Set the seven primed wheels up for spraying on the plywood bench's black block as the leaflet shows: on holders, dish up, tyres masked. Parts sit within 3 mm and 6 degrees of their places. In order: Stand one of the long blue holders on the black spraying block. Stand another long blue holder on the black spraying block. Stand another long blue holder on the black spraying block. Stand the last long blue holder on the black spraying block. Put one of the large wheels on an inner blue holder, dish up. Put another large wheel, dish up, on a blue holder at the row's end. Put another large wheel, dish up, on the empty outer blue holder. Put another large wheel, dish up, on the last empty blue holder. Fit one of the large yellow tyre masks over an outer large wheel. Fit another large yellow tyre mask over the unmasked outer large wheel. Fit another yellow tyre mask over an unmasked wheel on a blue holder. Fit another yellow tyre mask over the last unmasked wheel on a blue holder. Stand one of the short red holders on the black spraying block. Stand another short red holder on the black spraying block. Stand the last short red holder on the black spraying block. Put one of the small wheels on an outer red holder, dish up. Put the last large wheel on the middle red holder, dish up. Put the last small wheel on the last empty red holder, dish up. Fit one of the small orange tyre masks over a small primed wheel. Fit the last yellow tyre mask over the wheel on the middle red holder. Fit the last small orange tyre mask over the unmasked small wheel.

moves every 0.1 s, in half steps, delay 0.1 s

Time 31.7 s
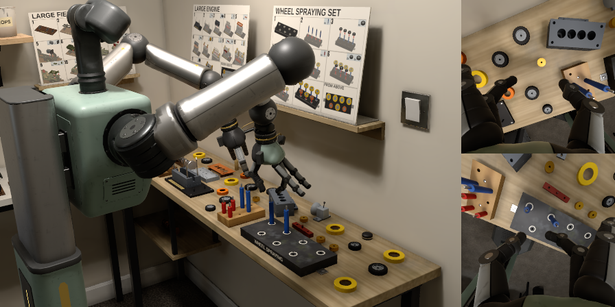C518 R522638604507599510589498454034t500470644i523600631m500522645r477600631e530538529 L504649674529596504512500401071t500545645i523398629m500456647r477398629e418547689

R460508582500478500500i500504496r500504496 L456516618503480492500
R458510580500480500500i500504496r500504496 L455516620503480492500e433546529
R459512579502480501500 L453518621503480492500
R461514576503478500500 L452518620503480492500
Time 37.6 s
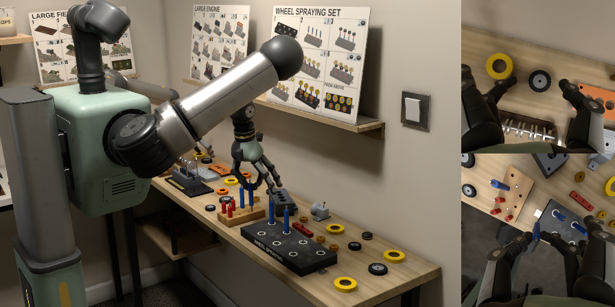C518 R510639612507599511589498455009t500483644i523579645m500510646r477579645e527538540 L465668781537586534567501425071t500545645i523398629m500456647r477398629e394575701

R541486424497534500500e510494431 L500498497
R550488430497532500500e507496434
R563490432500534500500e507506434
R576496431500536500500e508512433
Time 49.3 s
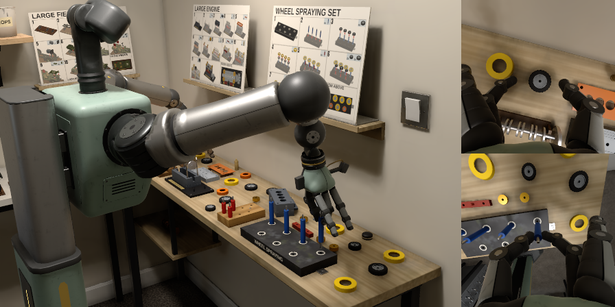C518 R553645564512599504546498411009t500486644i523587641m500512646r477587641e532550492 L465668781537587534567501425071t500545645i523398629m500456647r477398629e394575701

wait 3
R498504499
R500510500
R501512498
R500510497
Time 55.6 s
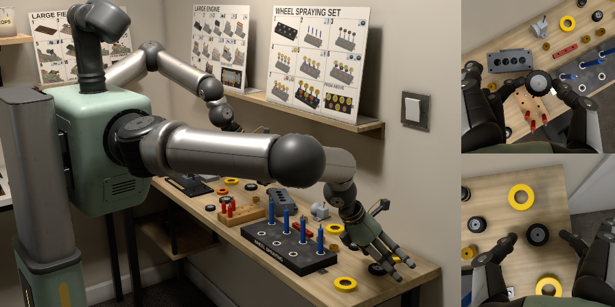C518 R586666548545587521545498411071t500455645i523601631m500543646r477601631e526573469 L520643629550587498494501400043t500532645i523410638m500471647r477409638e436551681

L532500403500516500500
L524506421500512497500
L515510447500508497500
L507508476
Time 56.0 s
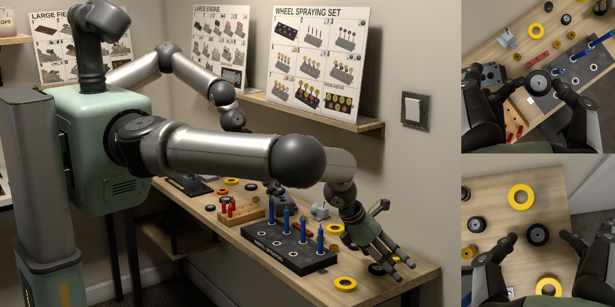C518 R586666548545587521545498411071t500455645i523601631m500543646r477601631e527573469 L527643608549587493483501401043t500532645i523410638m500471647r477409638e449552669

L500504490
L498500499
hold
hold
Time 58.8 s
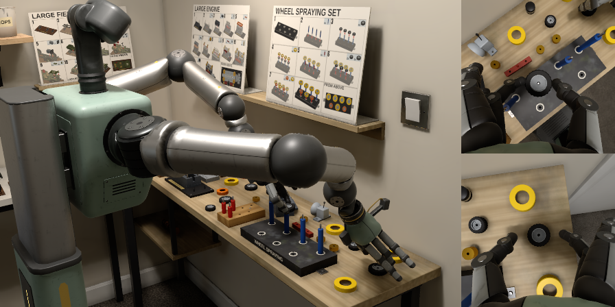C518 R586666549545587521545498411071t500455645i523601631m500543646r477601631e527573470 L532650595550586492482501402043t500532645i523410638m500471647r477409638e459557659

hold
L497500500
hold
R497500500t500502500i500502498m500498500r500502498
R498512499t500505500m500494500
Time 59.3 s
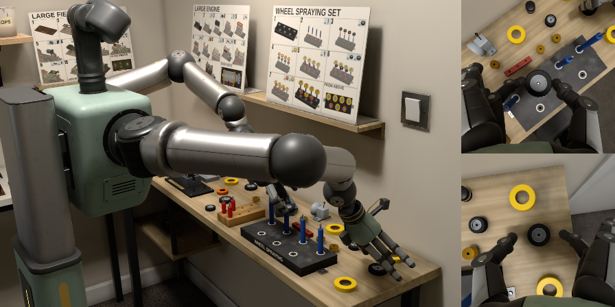C518 R586666549545587521545498411071t500455645i523601631m500543646r477601631e527573470 L532651595550586492482501402043t500532645i523410638m500471647r477409638e459557659

R498524496t500509500m500491500
R498526499t500511500m500489500
R498520499t500512500m500488500
R497512500t500511500m500490500
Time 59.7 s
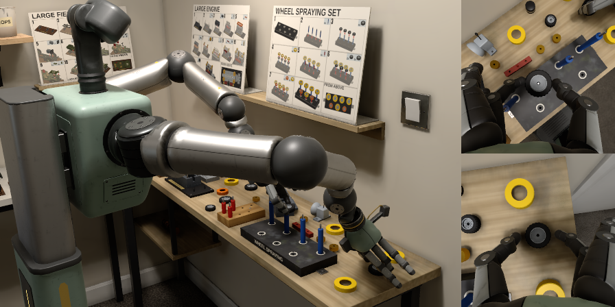C518 R586671548545587521545498411054t500463645i523600632m500534646r477600632e527575471 L532651595550586492482501402043t500532645i523410638m500471647r477409638e459557659

R497506500t500503500i500502498m500495500r500502498
Rt500503499i500499500m500496499r500499500
Rt500504499i500498502m500494499r500498501
Ri500498501r500498501
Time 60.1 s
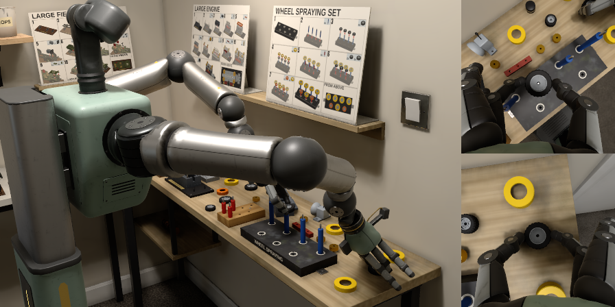C518 R586672549545586522545499411044t500468645i523598633m500529646r477598634e527575471 L532650595550586492482501402043t500532645i523410638m500471647r477409638e459557659

hold
Rr500502498 Lt500497500m500504499
R498496499i500502499 L497498500t500499500m500501500
R496484499 L497496500t500501500m500499500
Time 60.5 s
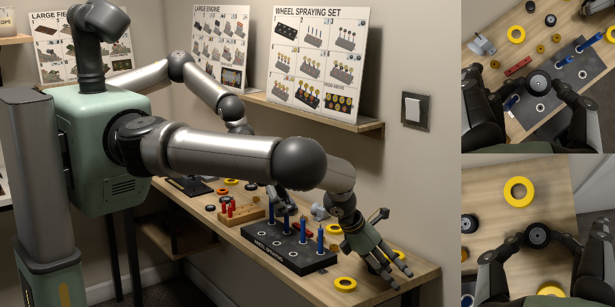C518 R586672549545586522545499411043t500468645i523593637m500528646r477592637e527575471 L532651595550586492482501402043t500532645i523410638m500471647r477409638e459557659

R490458503498502499500
R483432507500506497500 L497496500t500501500m500499500
R466420517500512500500t500503500r500504497 L497490500t500502500m500499500
R450418526500516500500t500503500i500499500m500497500 L497484500t500504500m500497500
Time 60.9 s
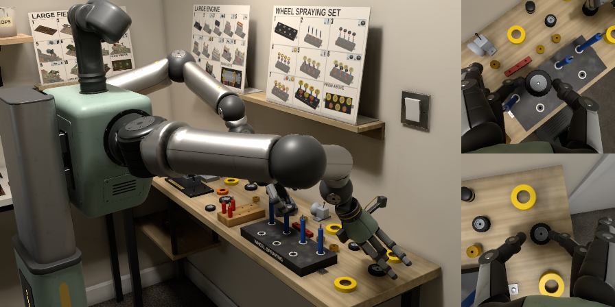C518 R584663549547586520542498409036t500471644i523596635m500524646r477592638e526573469 L532650595550586492482501402046t500533645i523410638m500470647r477409638e459557659

R442426530500518500500t500501501i500507494m500502501r500511491e514460529 L497478500t500507500i500496498m500493500r500496497
R452448523500516500500t500501500i500506495m500498500r500509492e516466533 L496478502t500509500i500493496m500490500r500492495e496482495
R475476512i500507495m500502501 L497486500t500510500i500491494m500489500r500491493e499488494
Lt500507500i500493494r500492494
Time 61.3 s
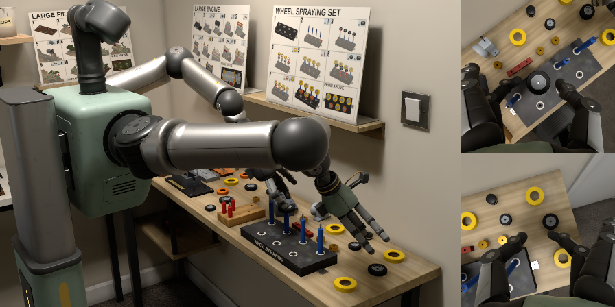C518 R573650554548586515532499405033t500472645i523601631m500523646r477598633e528567473 L532646595550586492482501402060t500540645i523404635m500462647r477404635e458554659

Rr500502498 Li500495496
Rr500505496 Lr500497497
Rm500501500 Li500498498r500499499
hold
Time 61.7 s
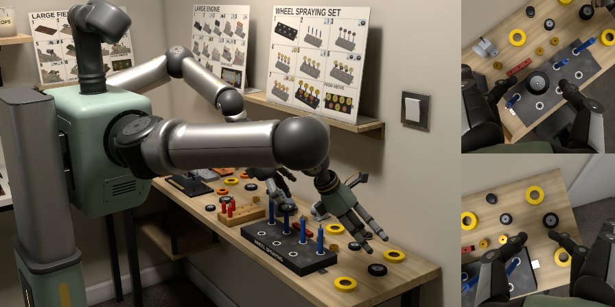C518 R573650554548586515532499405034t500473644i523602630m500525647r477598633e528566474 L532646595550586492482501402070t500545645i523398630m500457647r477399630e458554658

hold
Rr500502498 Li500499499
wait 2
R510504493t500497501m500503500r500502498 L497496505500498500500
R525512486t500494501m500506500 L495492511500496500500
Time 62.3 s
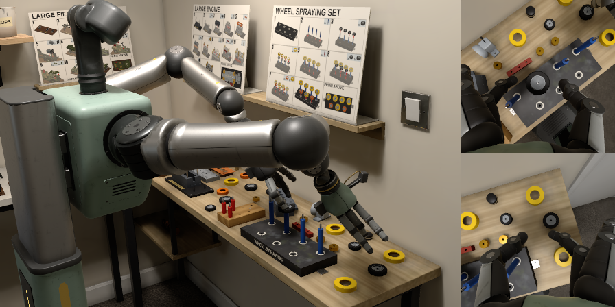C518 R573650554548586515532499405035t500473644i523602630m500525647r477601631e528566474 L532646595550586492482501402071t500545645i523397629m500457647r477397629e458554658

R538522478500498500500t500491500m500509500r500503497 L492490526500490500500
R543528474t500489500m500511500 L487492547500484500500
R539540476500498500500t500488500m500512500 L481494575500474500500
R526548484t500489500m500511500 L475498598500466500500
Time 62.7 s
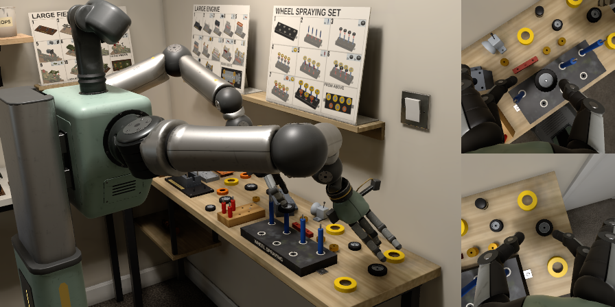C518 R581655550548587515532499405050t500466645i523602630m500533647r477601631e527569471 L531645601550586495489501401071t500545645i523397629m500457647r477397629e456553661

R513548492t500492500 L474500609500462500500
R504538498 L474500606500462500500
R498520499 L474500606500462500500
L474502606500462500500
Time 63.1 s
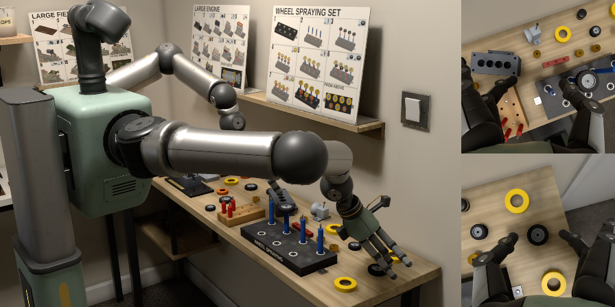C518 R586665548548587515533499406070t500456645i523602630m500543647r477601631e528573472 L526645623549587508516501401071t500545645i523397629m500457647r477397629e448552670

L477504601500464500500
L477504601502464501500e474498523
L477504601500464500500
L475506605501462498500
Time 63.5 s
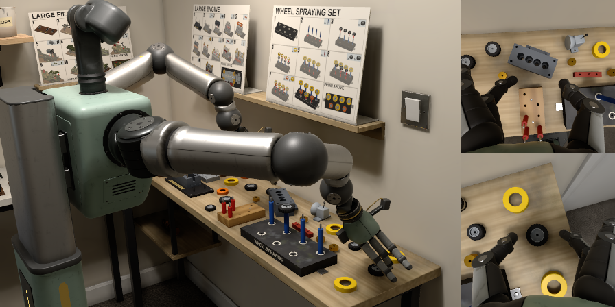C518 R586665548548586516533499406071t500455645i523602630m500544647r477601631e528573471 L521646646545587521542501409071t500545645i523397629m500457647r477397629e441553678

L474510606500462500500
L476514608500462500500
L477518601500462500500
L477524601502462501500
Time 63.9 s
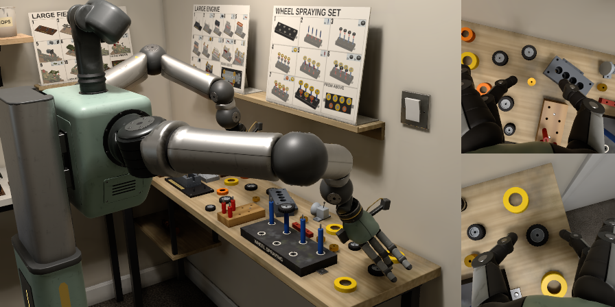C518 R586665548548586516533499406071t500455645i523602630m500544647r477601631e528573471 L516648669537587533566501425071t500545645i523397629m500457647r477397629e434555684

L477534599502462501500
L479544595500464500500e500528507
L482556578501470498500
L486560558501478498500
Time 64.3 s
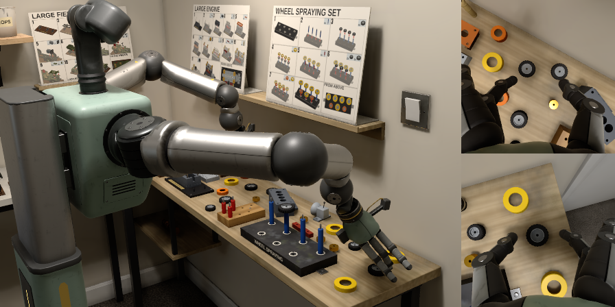C518 R586665548548586516533499406071t500455645i523602630m500544647r477601631e528573471 L512656691526587542584501446071t500545645i523397629m500457647r477397629e432560686

L491556533500486500500
L497542515501492498500
L497522505
hold
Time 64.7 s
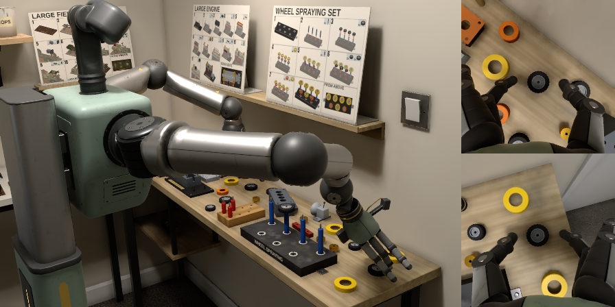C518 R586665548548586516533499406071t500455645i523602630m500544647r477601631e528573471 L510667699521587545590501456071t500545645i523397629m500457647r477397629e434567687

L498496499500500500500
hold
hold
hold
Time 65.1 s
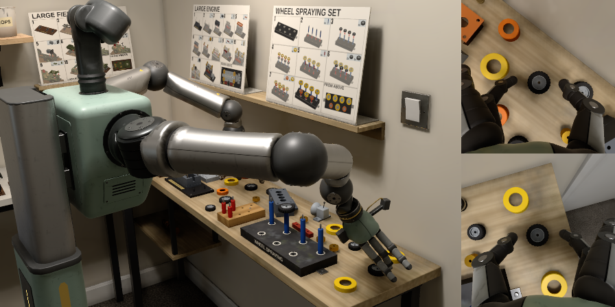C518 R586665548548586516533499406071t500455645i523602630m500544647r477601631e528573471 L510669699521587546590501457071t500545645i523397629m500457647r477397629e434568686

hold
R496514502t500503500m500497500r500502498
R496530502t500507500m500493500
R497532500t500510500m500490500e507502515
R497522500t500512500m500488500e510500514
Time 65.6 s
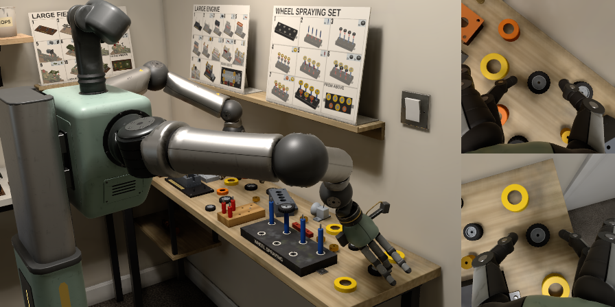C518 R585669548548587516533499406067t500457645i523602630m500542647r477600631e528574472 L510669699521587546590501457071t500545645i523397629m500457647r477397629e434568686

R499512502t500512500m500488500e503508507
R497508500t500502500m500497500
R497504498t500504499i500499501m500494499r500500499
Rt500504499i500497503m500495499r500499501
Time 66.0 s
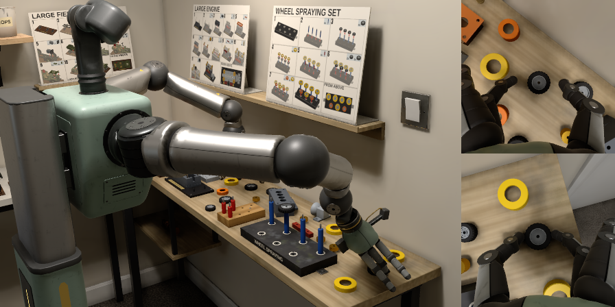C518 R586672548548586516533499406046t500467645i523602630m500530647r477600632e529575473 L510669699521587546590501457071t500545645i523397629m500457647r477397629e434568686

Rt500505499i500496503m500494499r500498501
Ri500496503m500496499r500499501
Ri500497502
R498496496i500495503r500496503
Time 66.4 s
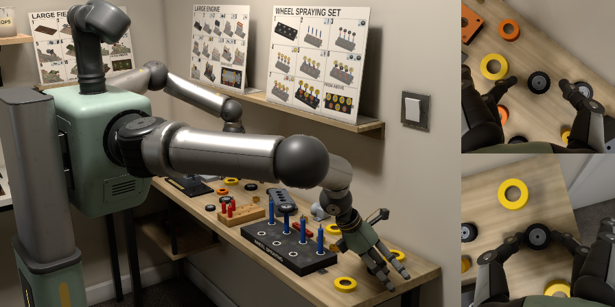C518 R586672548548586516533500406044t500467645i523597634m500529646r477597634e529575473 L510669699521587546590501457071t500545645i523397629m500457647r477397629e434568686

R497484498i500495504r500499501
R492458501 L497498500
R483434507500502500500i500497502r500499500
R466420517500506500500i500498501m500495499r500500499
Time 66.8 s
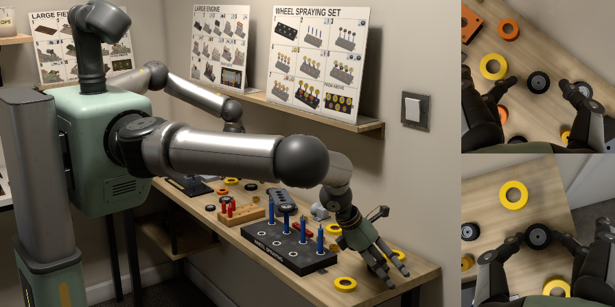C518 R585669548548586516533499406044t500468645i523593637m500529646r477596635e528574472 L510669699520587546590502457071t500545645i523397629m500457647r477397629e434568686

R450418526498508499500
R445426530498510499500r500497502
R442436530500510500500
R435444533499510502500
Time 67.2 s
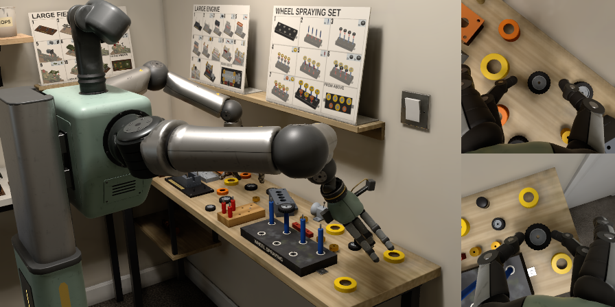C518 R576652553549586513528499404044t500468645i523591638m500529646r477595635e528569473 L510669699521587546590501457071t500545645i523397629m500457647r477397629e434568686

R433446533497510500500e520446558
R448464525498508499500e514450549
R475486512e506470529
R489500505
